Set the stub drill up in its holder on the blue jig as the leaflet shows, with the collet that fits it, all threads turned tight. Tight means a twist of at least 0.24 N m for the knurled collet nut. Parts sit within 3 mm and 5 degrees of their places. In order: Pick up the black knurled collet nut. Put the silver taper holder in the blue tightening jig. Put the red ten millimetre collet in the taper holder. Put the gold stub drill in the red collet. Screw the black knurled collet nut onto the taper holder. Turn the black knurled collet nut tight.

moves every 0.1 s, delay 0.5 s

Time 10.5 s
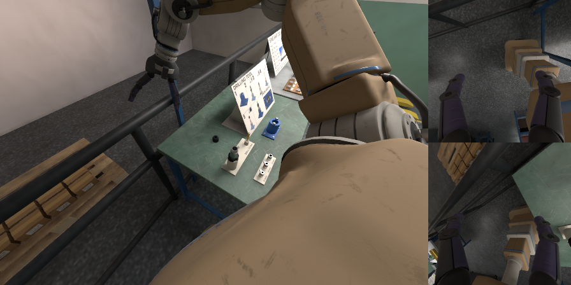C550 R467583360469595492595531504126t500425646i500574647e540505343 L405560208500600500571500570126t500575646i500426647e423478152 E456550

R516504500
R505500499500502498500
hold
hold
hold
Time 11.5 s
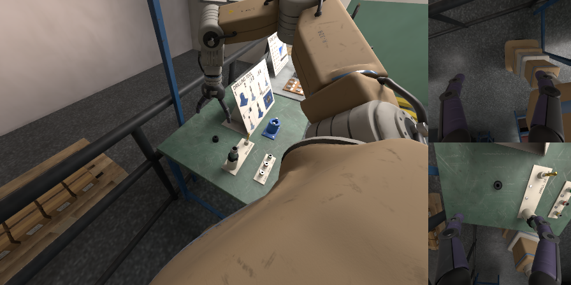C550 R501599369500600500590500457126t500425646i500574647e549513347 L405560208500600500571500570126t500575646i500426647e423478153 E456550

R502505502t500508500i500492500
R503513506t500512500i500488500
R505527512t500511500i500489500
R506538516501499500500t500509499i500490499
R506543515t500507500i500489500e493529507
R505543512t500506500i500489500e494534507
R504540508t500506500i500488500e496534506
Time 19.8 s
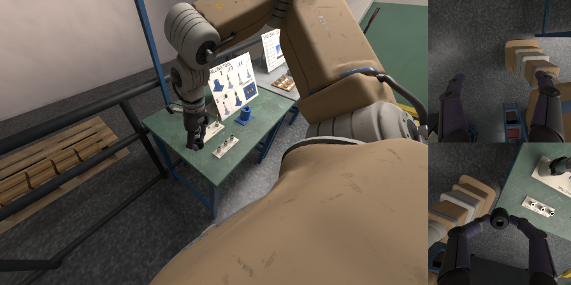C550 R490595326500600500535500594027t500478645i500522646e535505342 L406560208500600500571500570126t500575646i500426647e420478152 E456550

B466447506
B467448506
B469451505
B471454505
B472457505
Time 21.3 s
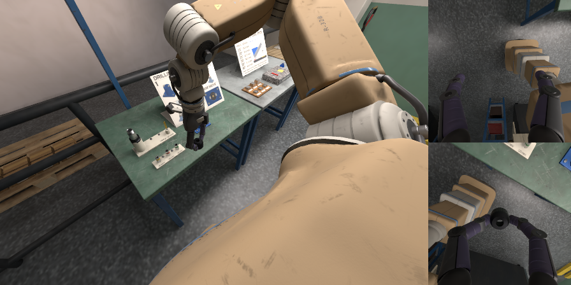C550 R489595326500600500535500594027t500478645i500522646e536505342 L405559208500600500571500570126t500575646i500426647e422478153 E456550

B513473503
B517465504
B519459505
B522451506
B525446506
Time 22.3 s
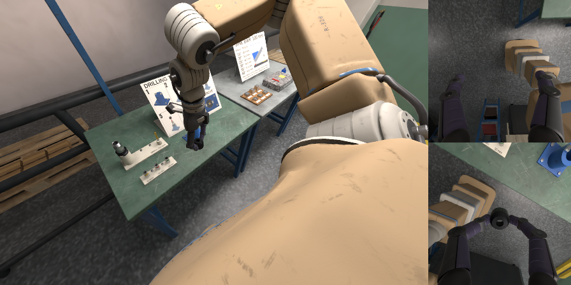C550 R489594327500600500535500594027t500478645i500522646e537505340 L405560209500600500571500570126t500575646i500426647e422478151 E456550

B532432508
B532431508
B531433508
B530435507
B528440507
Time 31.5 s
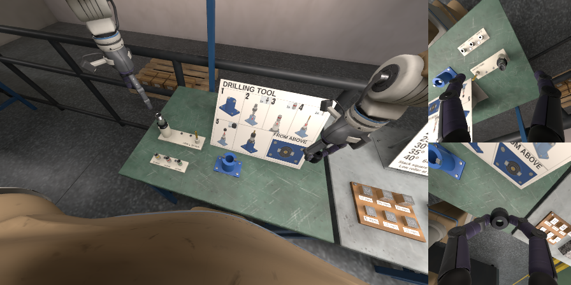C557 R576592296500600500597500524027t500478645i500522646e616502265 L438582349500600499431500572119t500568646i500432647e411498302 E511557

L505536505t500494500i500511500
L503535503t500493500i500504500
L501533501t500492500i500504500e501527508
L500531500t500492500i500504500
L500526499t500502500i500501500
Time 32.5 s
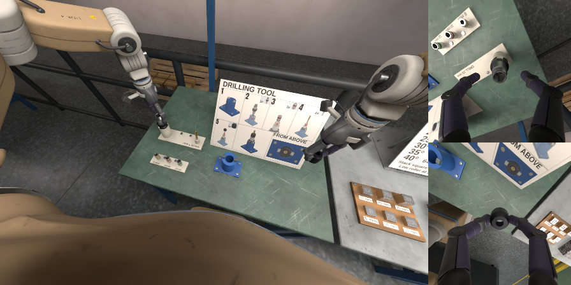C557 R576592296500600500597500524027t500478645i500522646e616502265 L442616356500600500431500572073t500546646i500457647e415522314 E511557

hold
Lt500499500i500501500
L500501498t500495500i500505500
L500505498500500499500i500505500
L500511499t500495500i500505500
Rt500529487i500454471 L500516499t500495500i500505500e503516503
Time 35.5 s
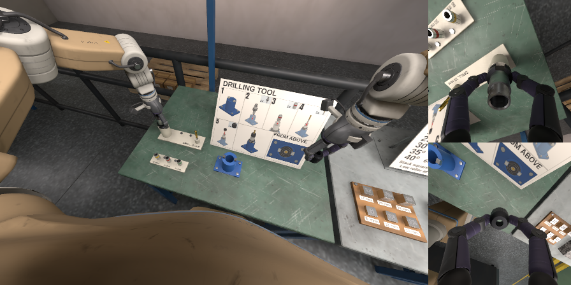C557 R576591296500600500597500524027t500477645i500522646e616502265 L442626355501600500431500572039t500528645i500473646e415530315 E511557

L522455486500507500500
L535472478499512501500
L545486473499516501500
L549495470500518500500e527494505
L549496470500518500500e528494504
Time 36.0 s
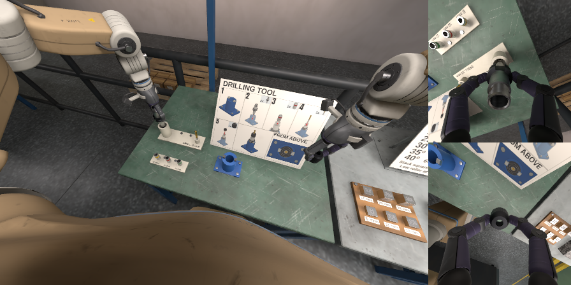C557 R576591296500600500597500524027t500477645i500522646e616502265 L444609355501600501432500573039t500528645i500473646e413520312 E511557

L548495470500518499500e532495504
L547496470499517500500e534497503
L548496470499517500500e538497501
L548496470499517500500e540498499
L548495471500517499500e540498497
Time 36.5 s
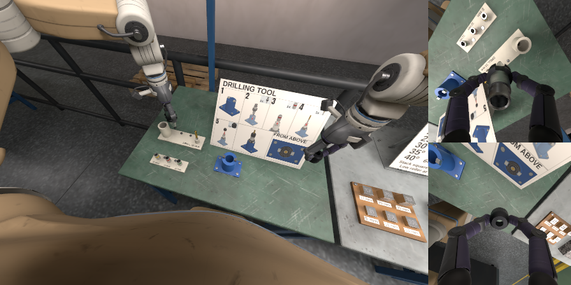C557 R576592296500600500597500524027t500477645i500522646e616502265 L465603343500600501454499589039t500528645i500473646e423515314 E511557

L548495471500518499500e542499495
L547496471500518499500e543499492
L546496471500517500500e544499488
L544497473500517500500e543498485
L539500475500517499500
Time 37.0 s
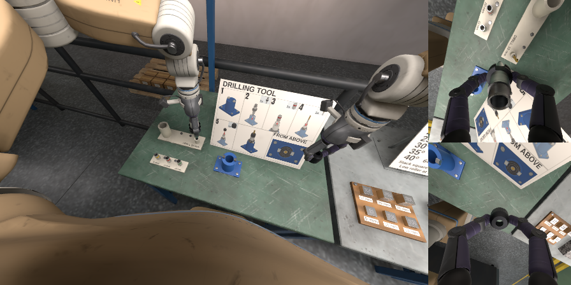C557 R576592296500600500597500524027t500477645i500522646e616502265 L490602328500600500483500599039t500528645i500473646e441514314 E511557

L528509482500512499500
L516520489
L506528495
L500529498
L498524499
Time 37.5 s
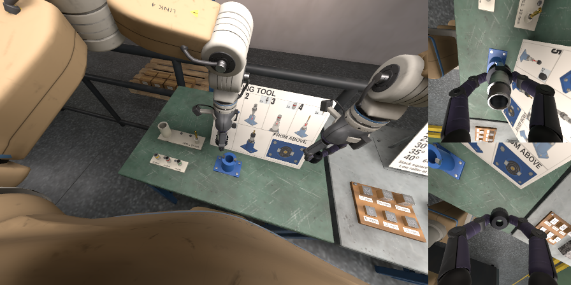C557 R576592296500600500597500524027t500477645i500522646e615502265 L513603315500600500514500599039t500528645i500473646e463513308 E511557

L498517499
L499509499
hold
hold
hold
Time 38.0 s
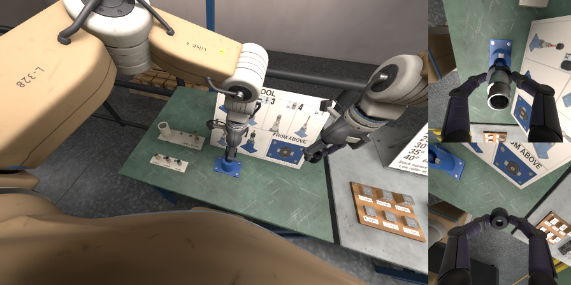C557 R576592296500600500597500524027t500477645i500522646e615502265 L518616312500600499518501598039t500528645i500473646e469523308 E511557

hold
hold
L497497499
hold
L497498499
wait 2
L499499500
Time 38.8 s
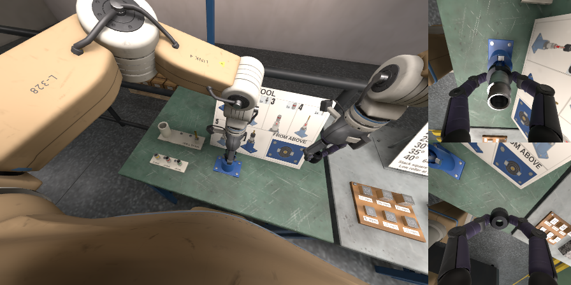C557 R576592296500600500597500524027t500477645i500522646e615502265 L518619312500600500518500598039t500528645i500473646e469525308 E511557

L499503500
L499506499
L499507498
L499508499
L498508499
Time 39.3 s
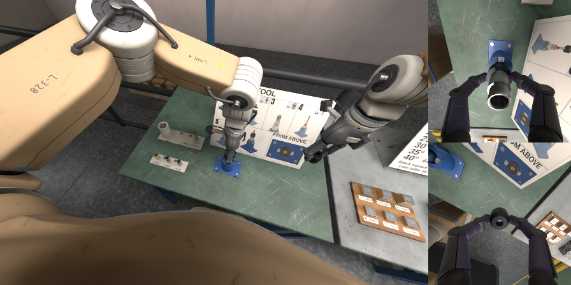C557 R576592296500600500597500524027t500477645i500522646e615502265 L518620312500600500518500598039t500528645i500473646e469525308 E511557

L498507499
L498505499
L499501499
hold
hold
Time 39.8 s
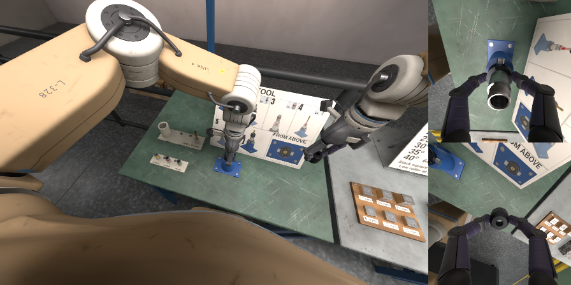C557 R576592296500600500597500524027t500477645i500522646e615502265 L518625313500600500518500598039t500528645i500473646e470529308 E511557

L499499499t500483495i500526491
Lt500499500i500501500
L498499499500499500500t500502500i500498500
L498498499t500504500i500496500
L497492499500500500500t500506500i500494500
L494485499500501500500t500507500i500493500
L480482500t500504500i500496500
L464484502
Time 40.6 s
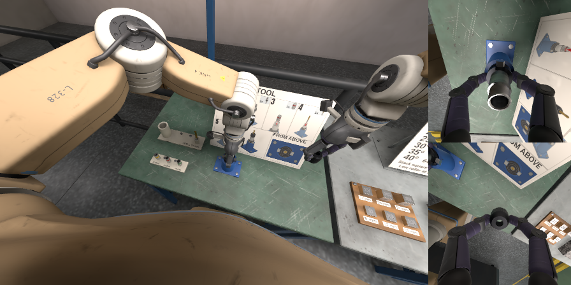C557 R576592296500600500597500524027t500477645i500522646e616502266 L518627313500600500518500598041t500529646i500471646e470530308 E511557

L451493503e459489515
L446503504
L444508504
L445509503
L444509503
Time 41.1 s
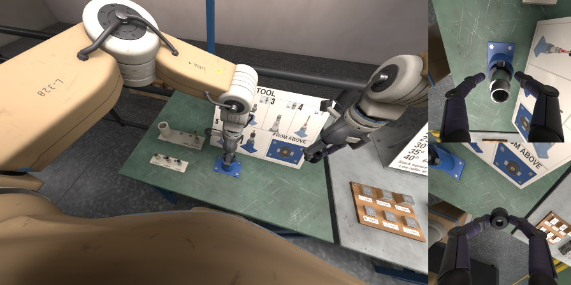C557 R576592296500600500597500524027t500477645i500522646e615502266 L512622313500600500518500598055t500536645i500465646e462526312 E511557

L443509503
L445509503e453502499
L445509503e454501495
L448508503e452508492
L451509503e450515490
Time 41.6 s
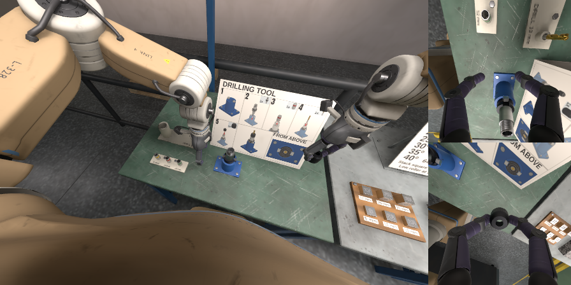C557 R576592296500600500597500524027t500477645i500522646e616502265 L486624315501600500518500598055t500536645i500465646e438525317 E511557

L466511502e470513493
L481512501e488509497
L494508499e499506500
L499502499501500500500e501504500
Le500500500
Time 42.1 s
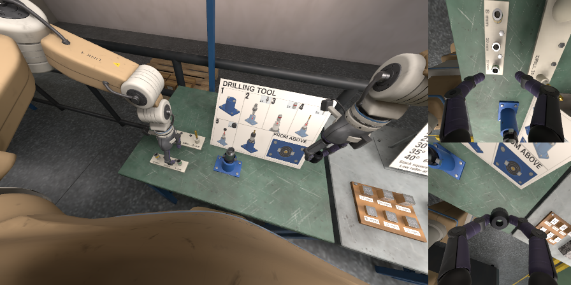C557 R576591296500600500597500524027t500477645i500522646e616502265 L459628317501600499518500598055t500536645i500465646e412527314 E511557

hold
L500499499t500495501i500504501
L501504499
L501509499i500505500
L501512499t500495500i500505500
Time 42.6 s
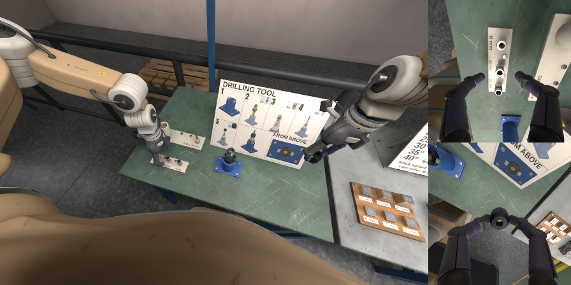C557 R576592296500600500597500524027t500477645i500522646e616502266 L451634318500600500518500598055t500536645i500465646e408531313 E511557

L500512499t500494500i500506500e502514502
L500507499t500494500i500505500e501512500
Lt500494500i500505500
Lt500494500i500505500
Lt500494500i500505500
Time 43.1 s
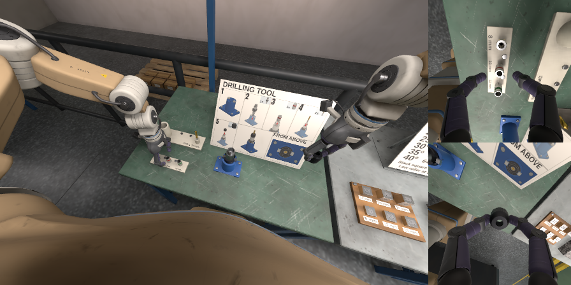C557 R576592296500600500597500524027t500477645i500522646e616502266 L452637318501600500518500598047t500532646i500469647e409534313 E511557

Lt500494500i500505500
Lt500494500i500505500
Lt500494500i500505500
Lt500494500i500505500
Lt500494500i500505500
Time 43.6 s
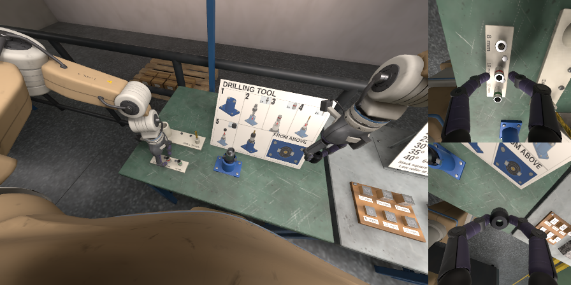C557 R576592296500600500597500524027t500477645i500522646e616502266 L452639318500600500518500598030t500522646i500476647e409536313 E511557

Lt500494497i500509496
Lt500482491i500527487
Lt500472483i500541474
Lt500469481i500543471
Li500543471
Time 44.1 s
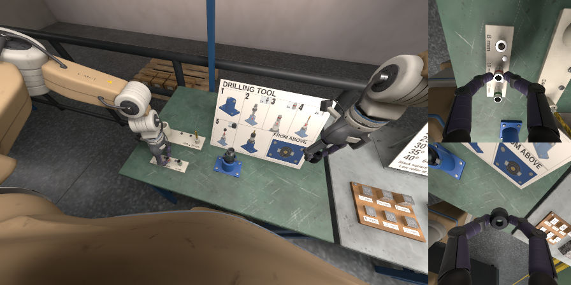C557 R576592296500600500597500524027t500477645i500522646e616502265 L452639318500600500518500598017t500514647i500481647e409536313 E511557

Li500543472
hold
hold
hold
hold
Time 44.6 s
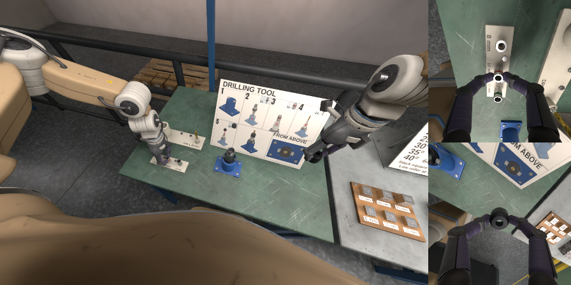C557 R576592296500600500597500524027t500477645i500522646e616502265 L452639318500600500518500598012t500512645i500484646e409536313 E511557

L501498499
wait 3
L501491499
L503482498
L511469498
L521461497
L534462497
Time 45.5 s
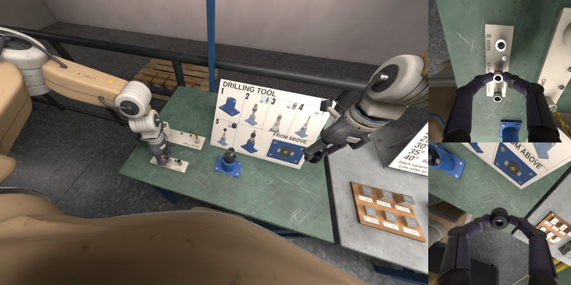C557 R576592296500600500597500524027t500477645i500522646e616502265 L452639318501600500518500598012t500512645i500483646e409536313 E511557

L543468496
L549473495
L551474495e548484504
L550475495e548483500
L550475495
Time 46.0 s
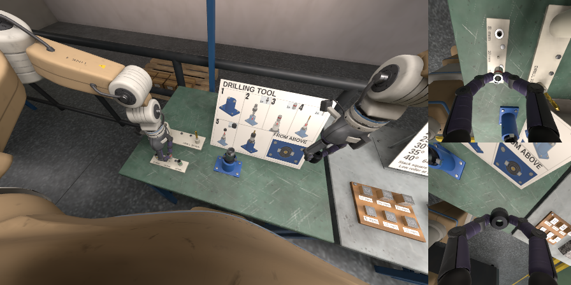C557 R576592296500600500597500524027t500477645i500522646e616502266 L460625317501600500518500598012t500512645i500483646e414527314 E511557

L550475495
L549476496
L549476495500500500500e547484486
L548477495e547481481
L545480495e542486480
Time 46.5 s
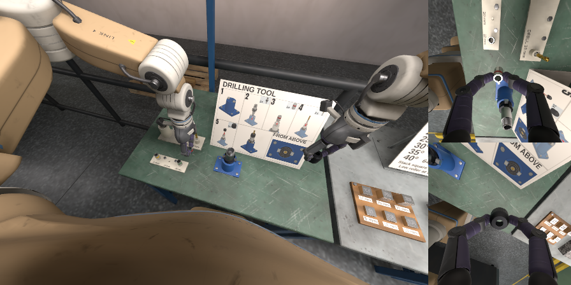C557 R576592296500600500597500524027t500477645i500522646e616502266 L486612315500600500518500598012t500512645i500483646e437519316 E511557

L538486496
L524498497
L511508499
L502509500
hold
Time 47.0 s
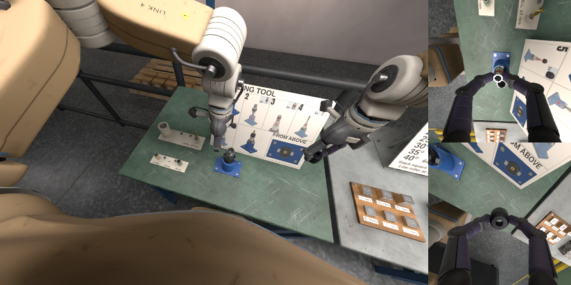C557 R576592296500600500597500524027t500477645i500522646e615502266 L511601314500600500518500598012t500512645i500483646e461511308 E511557

hold
hold
hold
hold
L497499499
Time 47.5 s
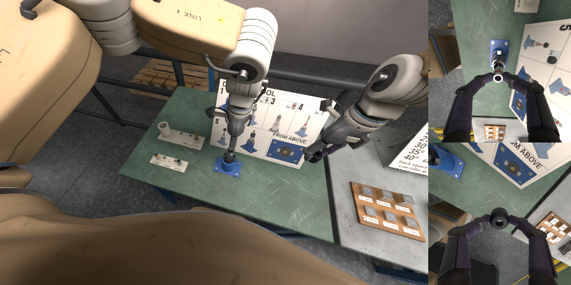C557 R576592296500600500597500524027t500477645i500522646e615502266 L518603314500600500518500598012t500512645i500483646e468513306 E511557

hold
hold
hold
L498502498
L497505498
L497507498
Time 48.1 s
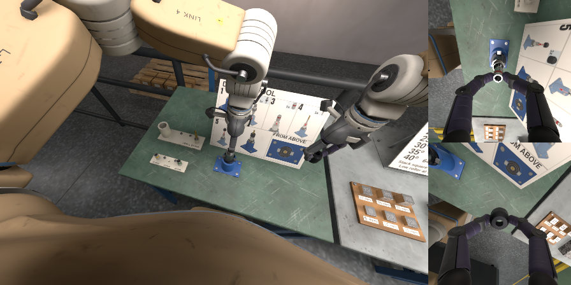C557 R576592296500600500597500524027t500477645i500522646e615502266 L518603314500600500518500598012t500512645i500483646e467513306 E511557

L498508499
L499510499
L499510499
L498508499
L498506500
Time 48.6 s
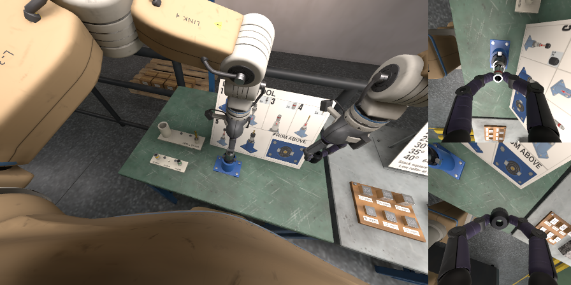C557 R576592296500600500597500524027t500477645i500522646e615502266 L517605313500600500518500598012t500512645i500483646e467514307 E511557

L498503499
hold
hold
Lt500478488i500535481
L498499499500499500500t500492497i500513496
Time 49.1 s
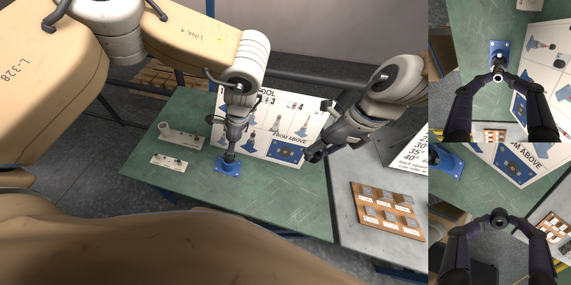C557 R576592296500600500597500524027t500477645i500522646e615502266 L517610313500600500518500598012t500512645i500483646e468518307 E511557

Lt500501500i500499500
L498497499500499500500t500503500i500497500
L498490500t500505500i500495500
L494484503500501500500t500512500i500491500
L482486514i500494500
L469493525t500507500i500497500
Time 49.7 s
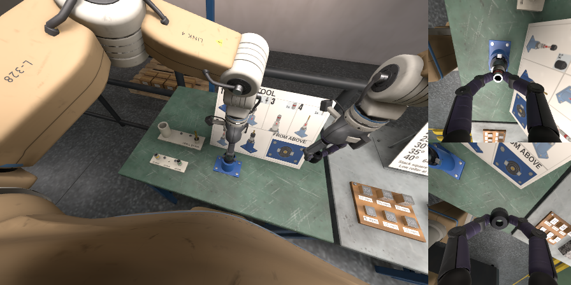C557 R576592296500600500597500524027t500477645i500522646e615502266 L517610313500600500518500598014t500513646i500482647e468518307 E511557

L460504532
L457513535
L456517536
L457518536
L458517534
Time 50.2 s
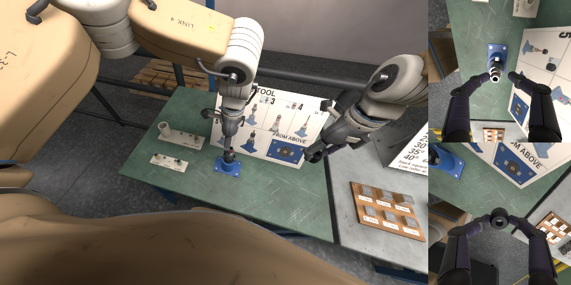C557 R576592297500600500597500524027t500477645i500522646e615502266 L511606319500600500518500598034t500525646i500475646e461515310 E511557

L460517532e479510506
L471517522e488510504
L484515511e498509502
L494509503e501506501
Le500505501
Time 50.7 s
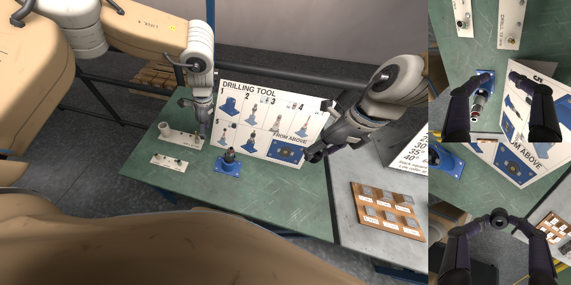C557 R576592296500600500597500524027t500477645i500522646e616502265 L490614337500600499518501598034t500525646i500475646e446519315 E511557

L500499499
hold
hold
hold
hold
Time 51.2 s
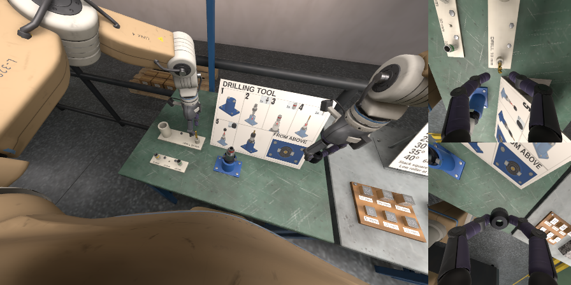C557 R576592296500600500597500524027t500477645i500522646e616502265 L482621344500600499518501598034t500525646i500475646e442523316 E511557

L500498498
hold
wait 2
L500506499t500496500i500505500
L499513499
L499518499t500496500
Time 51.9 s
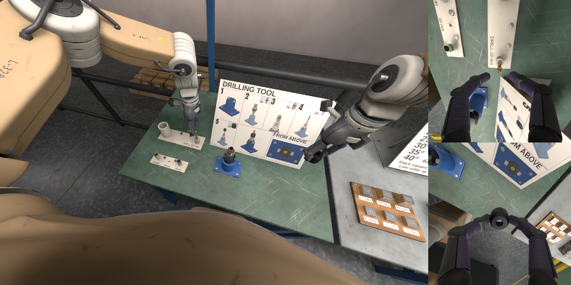C557 R576592296500600500597500524027t500477645i500522646e616502265 L482621344500600500518500598034t500525646i500475646e442523316 E511557

L498517499t500496500i500505500
L499511498t500496500i500505500
L499503498t500496500
Lt500496500i500505500
Lt500496500i500505500
Lt500496500i500505500
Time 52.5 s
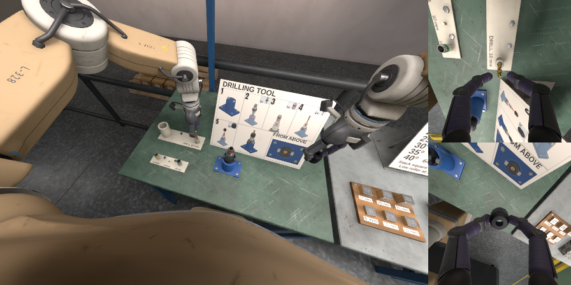C557 R576592296500600500597500524027t500477645i500522646e616502265 L482628344500600499518501598023t500520646i500481646e444528317 E511557

Lt500496500i500505500
Lt500496500i500505500
Lt500496500i500505500
Lt500495498i500509496
Lt500483491i500526485
